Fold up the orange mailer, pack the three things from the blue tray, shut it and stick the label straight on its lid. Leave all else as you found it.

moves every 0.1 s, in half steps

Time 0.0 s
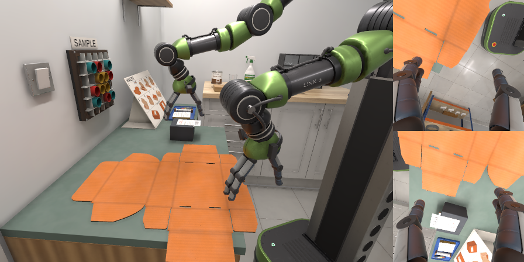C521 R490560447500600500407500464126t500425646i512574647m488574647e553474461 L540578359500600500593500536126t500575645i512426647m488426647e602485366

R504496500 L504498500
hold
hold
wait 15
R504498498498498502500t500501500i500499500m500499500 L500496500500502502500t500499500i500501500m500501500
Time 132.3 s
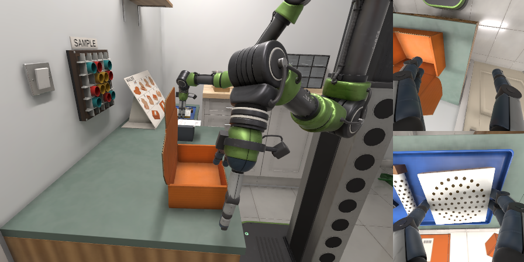C521 R479594567493600500502500400105t500439646i512561646m488560646e560526510 L516563338484595526495525403126t500575645i512426646m488426647e595536382

R510366473
R520390438
R529422404
R537454377
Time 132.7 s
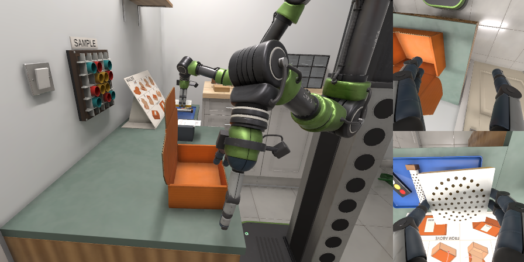C521 R481577562492600500502500400105t500439646i512561646m488560647e564528506 L516563338484595526495525403126t500575645i512426646m488426647e595536382

R540474365498502500500
R542484361
R542488359
R542490357
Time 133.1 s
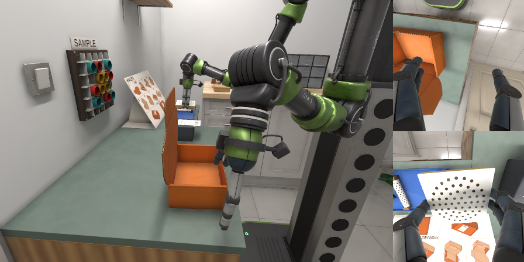C521 R487572538492600500502500400105t500439646i512561646m488560647e574533497 L516563338484595526495525403126t500575645i512426646m488426647e595536382

R542492357
R542492357
R542492359
R542492359500502498500
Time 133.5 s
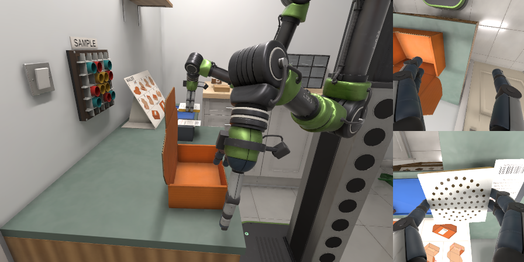C521 R494571516492600500501500400105t500439646i512561646m488560647e582535492 L516563338484595526495525403126t500575645i512426646m488426647e595536382

R544492358
R544492356498498502500
R544492356498496506500
R544492358499492508500
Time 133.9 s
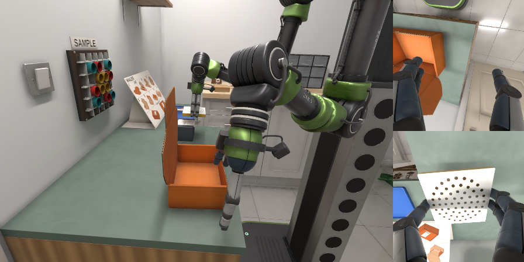C521 R500570493491600501502501400105t500439646i512561646m488560647e588536489 L516563337484595526495525403126t500575645i512426646m488426647e595536382

R544490358499490510500
R542492359497490512500
R536492357495490512500
R526496356493488515500
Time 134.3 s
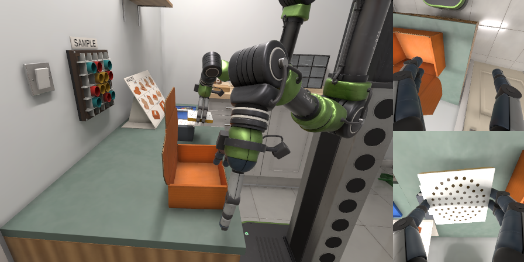C521 R506568474486599500506501400105t500439646i512561646m488560647e592536488 L516563337484595526495525403126t500575645i512426646m488426647e595536382

R514500355491486515500
R504502353489486513500
R496502354487488511500
R491502352487490509500
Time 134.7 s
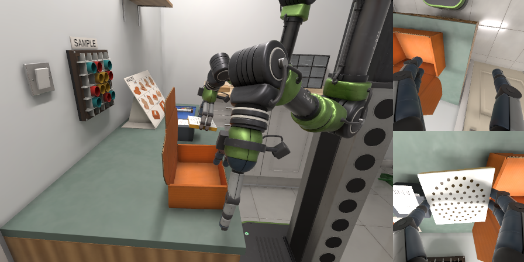C521 R508568448478597494514497401105t500439646i512561646m488560647e590536484 L516563337484595526495525403126t500575645i512426646m488426647e595536382

R489504352486492507500
R489504352488494505500
R488504355488496501500
R488504355490498499500
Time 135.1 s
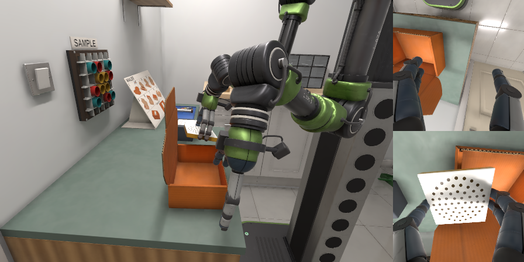C521 R506569425475596487517491402105t500439646i512561646m488560647e582534474 L516563337484595526495525403126t500575645i512426646m488426647e595536382

R488512359492502495500
R489538374495508488500
R493570396501514482500
R495602430507516479500
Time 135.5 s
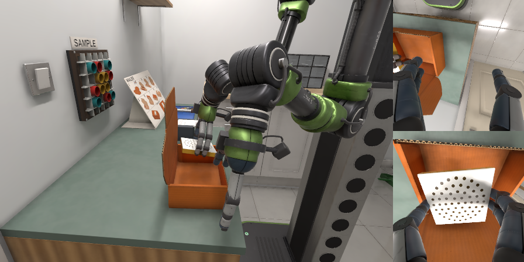C521 R504573406478597485515488402105t500439646i512561646m488560647e573528460 L516563337484595526495525403126t500575645i512426646m488426647e595536382

R497618458509516481500
R501610480511514485500
R501588490509512487500
R504562494511510489500
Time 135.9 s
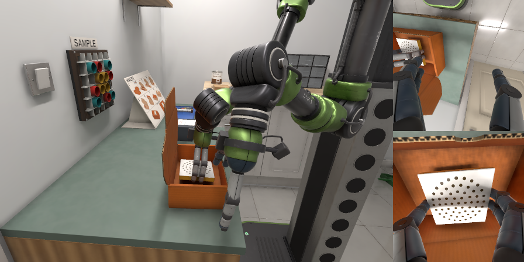C521 R503591398487599492505493400105t500439646i512561646m488560647e566521450 L516563337484595526495525403126t500575645i512426646m488426647e595536382

R502542498513510489500
R502524500511508491500
hold
R502502502
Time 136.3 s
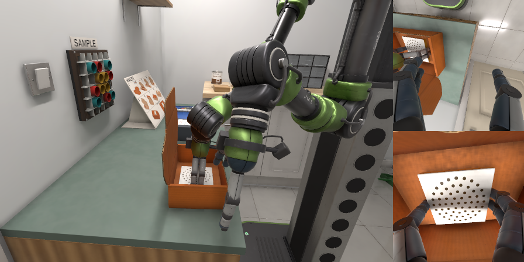C521 R504598398493600499500499400105t500439646i512561646m488560647e560514443 L516563337484595526495525403126t500575645i512426646m488426647e595536382

hold
hold
hold
Rt500514501i500488501m500488501
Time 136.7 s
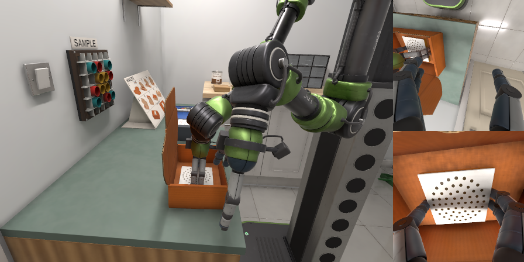C521 R504598398493600500500500400105t500439645i512561646m488560646e560514443 L516563337484595526495526403126t500575645i512426646m488426647e595536382

Rt500505501i500496501m500496501
Rt500499500i500501500m500501500
Rt500498500i500502500m500502500
Rt500497500i500503500m500503500
Rt500496500i500504500m500504500
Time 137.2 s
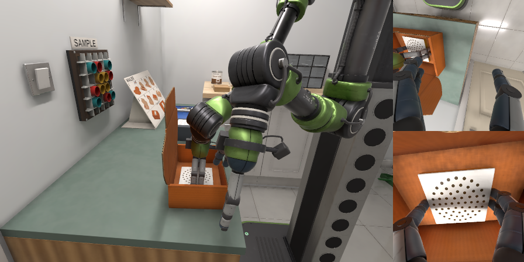C521 R504598398493600500500500400110t500436645i512563646m488563646e560513443 L516563337484595526495526403126t500575645i512426646m488426647e595536382

Rt500491500i500509500m500508500
Rt500493500i500507500
R502500502
hold
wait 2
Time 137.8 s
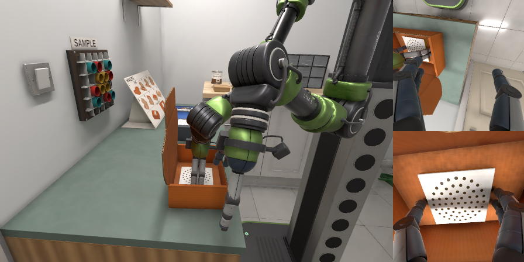C521 R504598398493600500500500400126t500428645i512572646m488571646e560513443 L516563337484595526495526403126t500575645i512426646m488426647e595536382

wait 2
R502490502
R502454502
R502418502
R502422502
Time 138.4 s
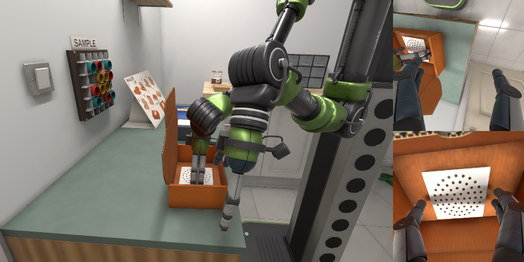C521 R503593398493600500500500400126t500428645i512572646m488571646e561515445 L516563337484595526495526403126t500575645i512426646m488426647e595536382

R504448504
hold
hold
hold
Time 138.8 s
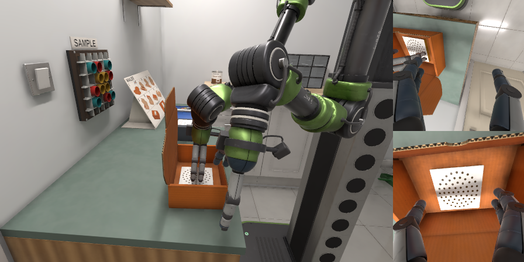C521 R504587398493600500500500400126t500428645i512572646m488571646e562517446 L516563337484595526495526403126t500575645i512426646m488426647e595536382

hold
R502476504491492509500t500505500i500494500m500495500
R502454506483484517500t500513500i500486500m500487500
R505436508476478524500i500487500
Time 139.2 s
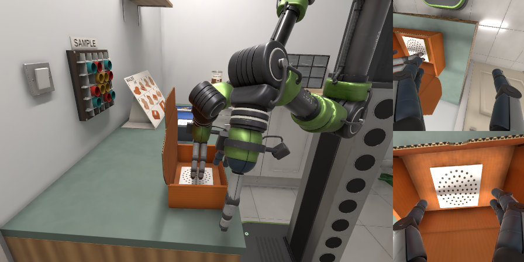C521 R503585398491600498501498400121t500430645i512568646m488568647e565520449 L516563337484595526495526403126t500575645i512426646m488426647e595536382

R507428516474476528500t500512500i500487500m500488500
R511424545480478528500t500512500i500487500m500488500
R514428579488480525500t500512500i500487500m500488500
R514446613497486518500t500512500i500487500m500488500
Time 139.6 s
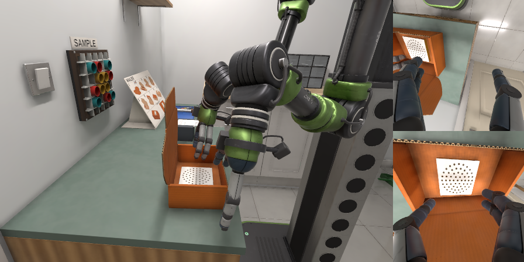C521 R504573403478596482516486402084t500449646i512549646m488550647e575528461 L516563337484595526495526403126t500575645i512426646m488426647e595536382

R516468635503492512500t500511500i500494500m500489500
R517484647509498507500t500505500i500494500m500495500
R517492651512502503500t500505500m500496500
R517496651514504499500t500506500i500494500m500496500
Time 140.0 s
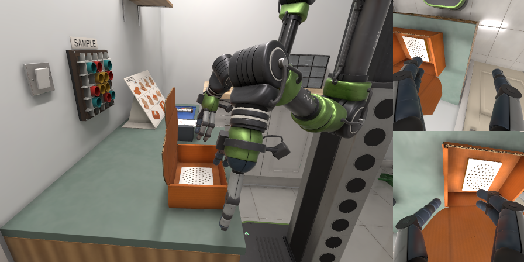C521 R506569424473595484520489403066t500458646i512541646m488541647e584534476 L516563337484595526495526403126t500575645i512426646m488426647e595536382

R517496651514506495500t500502500i500498500m500498500
R517496651514508493500t500506499i500494500m500494500
R515496649513510491500t500499500i500501500m500501500
R511498650513512487500m500501500
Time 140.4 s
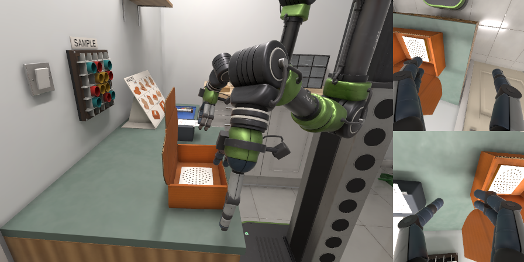C521 R508568448476597491516495401057t500463645i512537646m488537647e592536485 L516563337484595526495526403126t500575645i512426646m488426647e595536382

R505498650511512485500m500502500
R495498649509508485500
R487500649509504487500t500499500
R481500650507502487500
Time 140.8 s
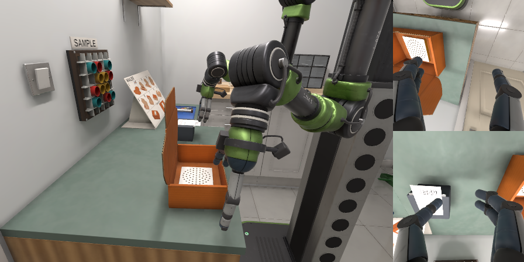C521 R507568472483599497512499401061t500460646i512539646m488539647e595536489 L516563337484595526495526403126t500575645i512426646m488426647e595536382

R477500650505500488500
R475500650503498488500
R475500650503498490500
R475500650501496492500
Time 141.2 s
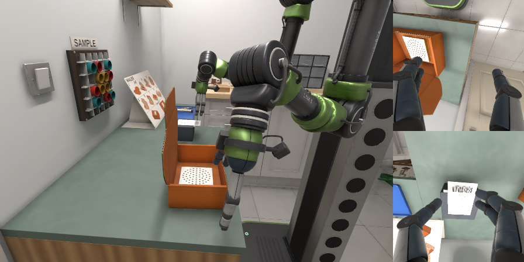C521 R503568495490600498512500401062t500460645i512539646m488539647e593536490 L516563337484595526495526403126t500575645i512426646m488426647e595536382

R475502650502494494500
R475502650502492496500
R473500650502488500500
R475500650502488502500
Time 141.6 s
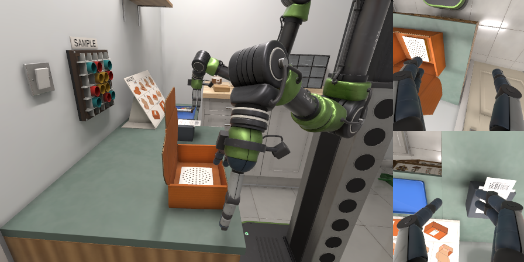C521 R499569518494600498516499401062t500460645i512539646m488539647e588536492 L516563337484595526495526403126t500575645i512426646m488426647e595536382

R475500650502488502500
R475500650502488502500
R473500650502488502500
R473500650502486502500
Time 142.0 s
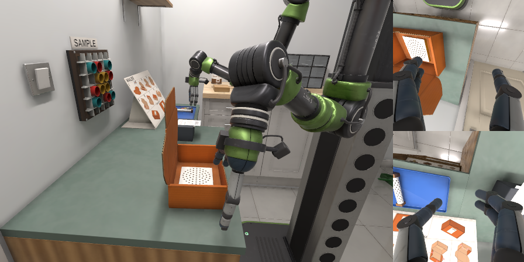C521 R494569542494600498523499403062t500460645i512539646m488539647e581534497 L516563338484595526495525403126t500575645i512426646m488426647e595536382

R473500650502486502500
R475500650502488502500
R475500650500488502500
R475500650500488502500
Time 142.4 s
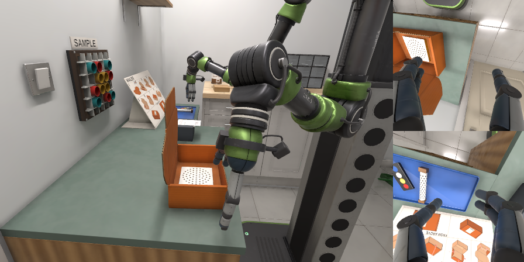C521 R490570565494600497530499404062t500460645i512539646m488539647e572531507 L516563338484595526495525403126t500575645i512426646m488426647e595536382

R475498650502488502500
R475498648502488502500
R475498648502488502500
R475498648502488502500
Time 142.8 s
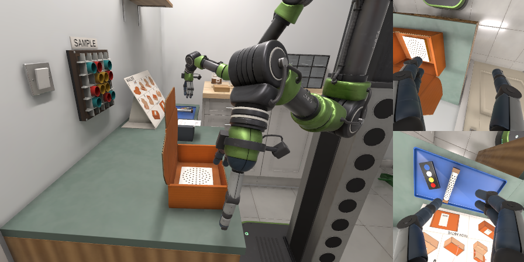C521 R486570589494600497536499407062t500460645i512539646m488539647e562524520 L516563338484595526495525403126t500575645i512426646m488426647e595536382

R474498642502488502500
R481496604
hold
hold
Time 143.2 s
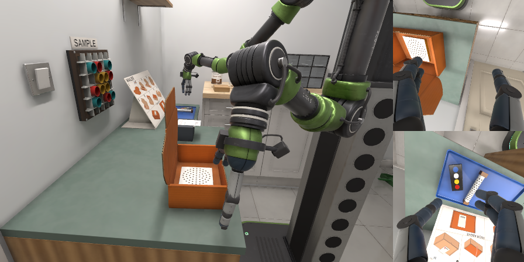C521 R482570607494600497541499409062t500460645i512539646m488539647e555514533 L516563338484595526495525403126t500575645i512426646m488426647e595536382

R500496504
hold
R500496500500498500500
hold
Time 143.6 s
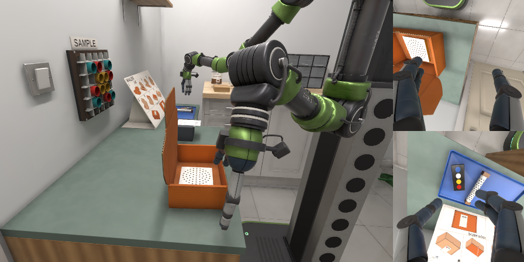C521 R482570608494600497541500409062t500460645i512539646m488539647e555514533 L516563338484595526495525403126t500575645i512426646m488426647e595536382

hold
R502498498500500500500
hold
hold
R508538497500502500500t500502500i500498500m500498500
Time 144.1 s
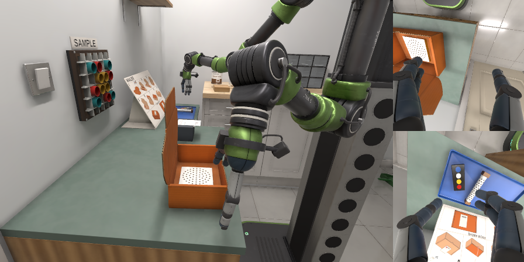C521 R482570608494600497541500409062t500460645i512539646m488539647e555514533 L516563338484595526495525403126t500575645i512426646m488426647e595536382

R514578499t500510499i500493500m500492500
R518614501500504500500t500503500i500498500m500498500
R518622501t500512498i500491499m500491499
R514608499t500498500i500499500m500501500
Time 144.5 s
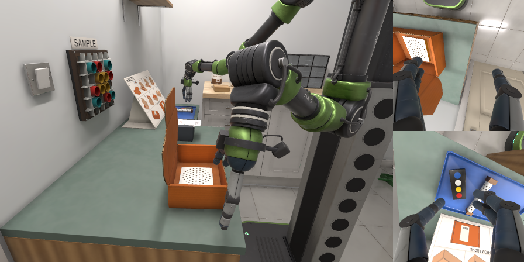C521 R483582608494600497540499408052t500466645i512535646m488535647e555513534 L516563338484595526495525403126t500575645i512426646m488426647e595536382

R508586497502502502500m500501500
R504562498i500503501
R502544498
R502526498
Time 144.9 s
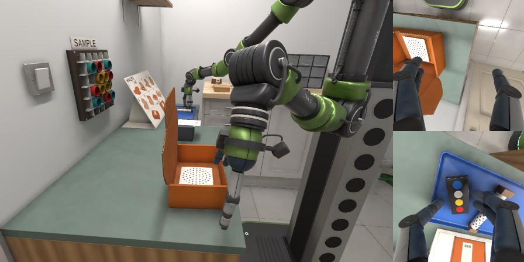C521 R484597609494600497539500408053t500464645i512534647m488534646e552510537 L516563338484595526495525403126t500575645i512426646m488426647e595536382

hold
hold
hold
hold
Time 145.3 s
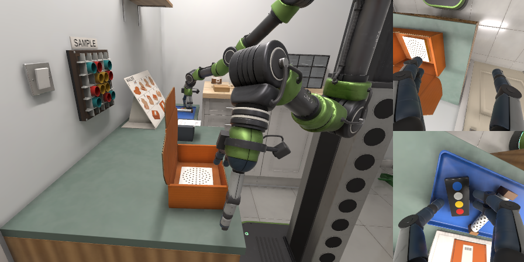C521 R484598609494600497539500408054t500464645i512535646m488535646e551508538 L516563338483595526495525403126t500575645i512426646m488426647e595536382

Rt500504500i500496500m500496500
Rm500495500
Rt500505500
Rt500504500i500496501m500495500
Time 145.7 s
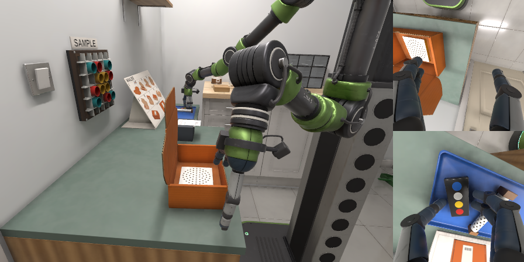C521 R484598608494600497539500408048t500468645i512534646m488531647e551508538 L516563338484595526495525403126t500575645i512426646m488426647e595536382

Rt500504500m500495500
Rt500504500i500496501m500495500
Rt500504500i500500501m500495500
Rt500504500m500495500
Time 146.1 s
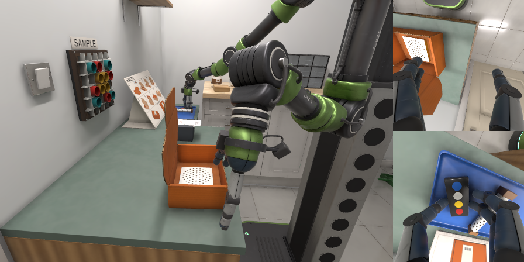C521 R484598608494600497539500408041t500472645i512534646m488526647e551508538 L516563338483595526495525403126t500575645i512426646m488426647e595536382

Rt500505499i500495500m500496499
R504506498t500510497i500490499m500492498
Rt500515495i500485498m500487496
hold
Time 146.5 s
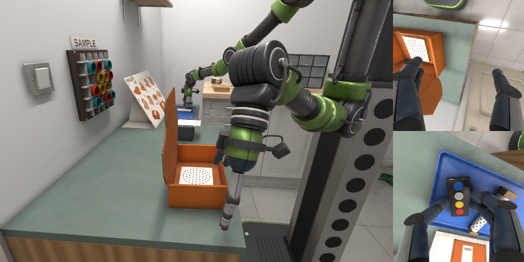C521 R484598608494600497539500408035t500475644i512528645m488526647e551508538 L516563338484595526495525403126t500575645i512426646m488426647e595536382

Rt500515496i500491499m500483495
Ri500492499
hold
hold
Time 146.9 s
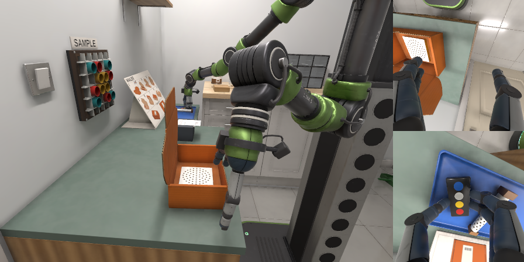C521 R484598608494600497539500408035t500475645i512528645m488526647e551508538 L516563338483595526495525403126t500575645i512426646m488426647e595536382

R504460498
R504416496
R503376488
R508366469500502500500
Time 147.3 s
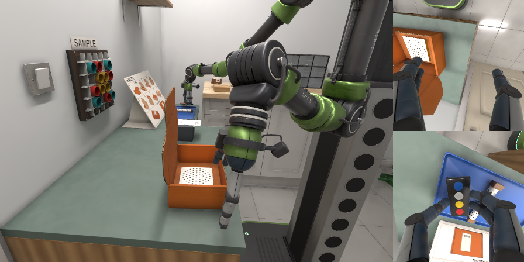C521 R484589609493600498539501408035t500475645i512528646m488526647e555513534 L516563338484595526495525403126t500575645i512426646m488426647e595536382

R513390435500504500500
R519422400500508500500
R523456374498510500500
R524474360498510498500
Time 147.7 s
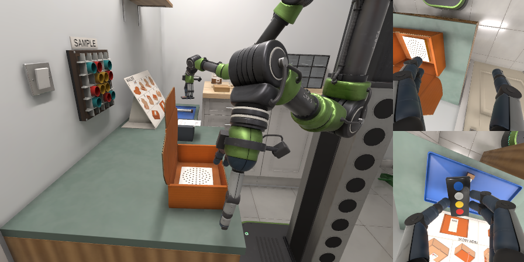C521 R487574596493600499536501407035t500475645i512528646m488526647e562522523 L516563338484595526495525403126t500575645i512426646m488426647e595536382

R524486356498512498500
R526490354498512498500
R526492354498512500500
R526494354500512500500
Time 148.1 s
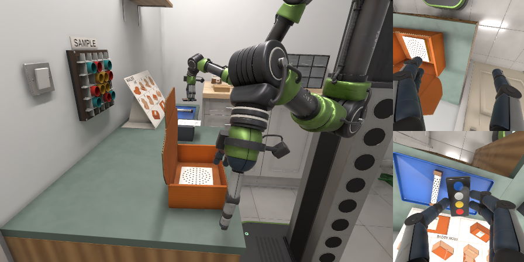C521 R491572571493600499529501404035t500475645i512528646m488526647e570530510 L516563338484595526495525403126t500575645i512426646m488426647e595536382

R526494354500512500500
R526494354498512498500
R526494354498512498500
R526494354498512500500
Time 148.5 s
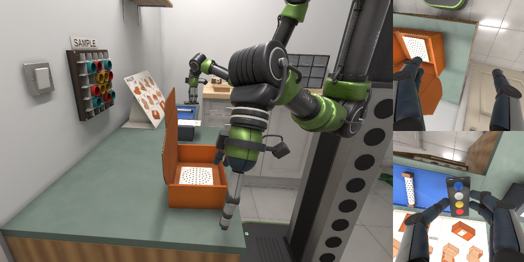C521 R494572551493600499524501403035t500475645i512528646m488526647e579534499 L516563338484595526495525403126t500575645i512426646m488426647e595536382

R526494354498510500500
R526494356498510500500
R524494356498512498500
R524494356498512498500
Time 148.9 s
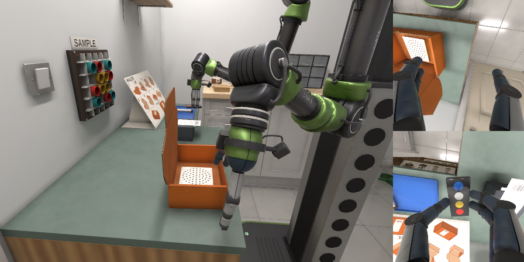C521 R498571525493600499517501401035t500475645i512528646m488526647e587536493 L516563338484595526495525403126t500575645i512426646m488426647e595536382

R524494356500512500500
R526494356500512500500
R526494356498510500500
R526494356498510502500
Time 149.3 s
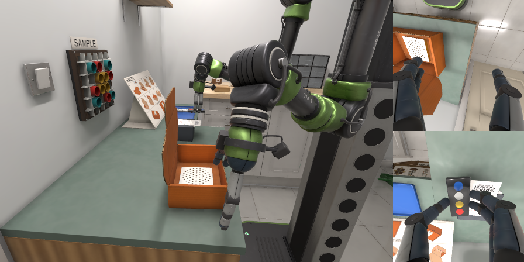C521 R502570503492600500511501401035t500475645i512528646m488526647e592536490 L516563337484595526495525403126t500575645i512426646m488426647e595536382

R526494356498506504500
R526494354499504508500
R526494356497502510500
R526494356495500512500
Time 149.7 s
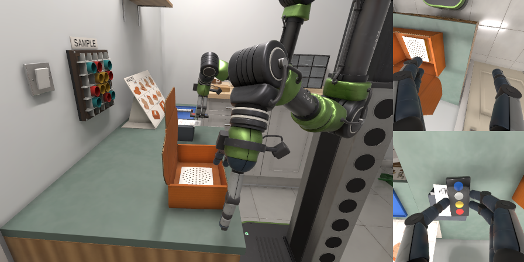C521 R505569483488599501509502400035t500475645i512528646m488526647e593536489 L516563337484595526495525403126t500575645i512426646m488426647e595536382

R522496356495498512500
R518498354493496515500
R508500355491492515500
R502502354489490513500
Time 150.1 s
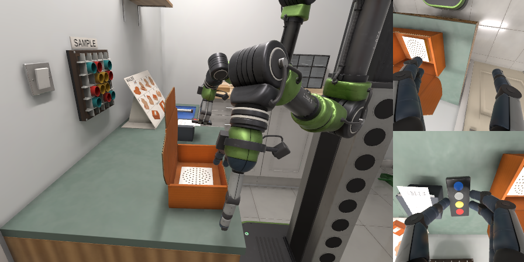C521 R508569458480598497511499401035t500475645i512528646m488526647e592536487 L516563337484595526495525403126t500575645i512426646m488426647e595536382

R496502354489488511500
R492502354487490509500
R490504354486492507500
R490504356486494505500
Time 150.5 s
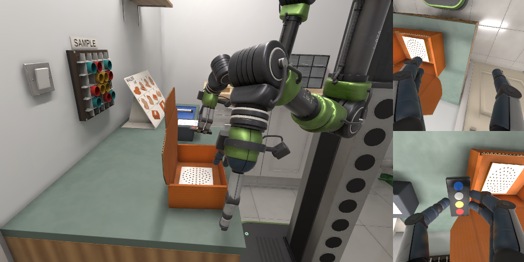C521 R507569434475596490516494401035t500475645i512528646m488526647e587535480 L516563337484595526495525403126t500575645i512426646m488426647e595536382

R490504356488496503500
R490502356488496501500
R490502356490500497500
R490506358491502493500t500514496m500482495
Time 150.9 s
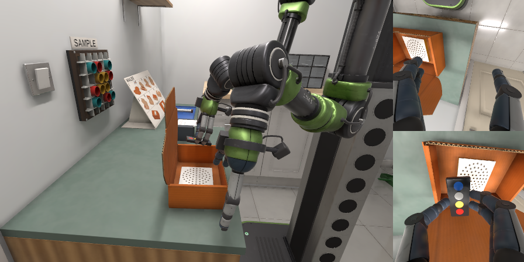C521 R505570411475596485517489402035t500475645i512528646m488526647e579531468 L516563337484595526495525403126t500575645i512426646m488426647e595536382

R488524366497508486500
R489548378503514482500
R494582410509516479500
R496604442511516481500
